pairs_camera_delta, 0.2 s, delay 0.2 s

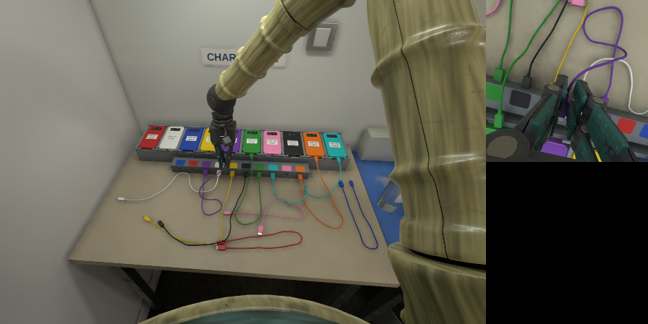R -63 -6 833, 0 78 62, -100 -5 6, 11. Base. Camera 1495, 0 -71 -70

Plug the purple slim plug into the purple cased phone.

position x=+9 y=-12 z=+52 rotation rx=+0.5 ry=-0.3 rz=-0.3 grip=-11 | base forward=+0 left=+0 turn_left=+0.0
